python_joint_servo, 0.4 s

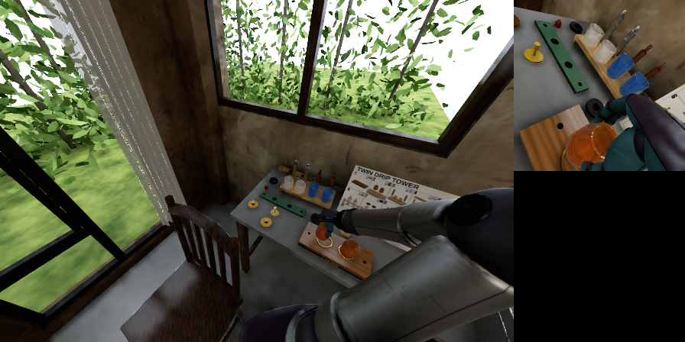R joints 79 25 44 127 40 2 -71, 409 -209 879, 0 0 -100, 98 -20 0, 49, tips 15 13 124, 24 77 126, 6 78 126, -10 42 56, -22 42 51. Torso joints 630. Base. Camera 26 140 1529, 78 -11 -62, -14 -99 0
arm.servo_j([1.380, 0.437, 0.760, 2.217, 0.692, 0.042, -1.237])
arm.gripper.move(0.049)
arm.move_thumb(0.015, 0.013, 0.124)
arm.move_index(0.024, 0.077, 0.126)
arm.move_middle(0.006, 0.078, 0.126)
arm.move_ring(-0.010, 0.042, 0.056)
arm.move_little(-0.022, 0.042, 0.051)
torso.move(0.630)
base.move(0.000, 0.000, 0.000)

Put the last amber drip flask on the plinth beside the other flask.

arm.servo_j([1.468, 0.490, 0.797, 2.218, 0.658, 0.030, -1.279])
arm.gripper.move(0.035)
arm.move_thumb(0.016, 0.032, 0.122)
arm.move_index(0.023, 0.069, 0.124)
arm.move_middle(0.006, 0.068, 0.123)
arm.move_ring(-0.010, 0.043, 0.056)
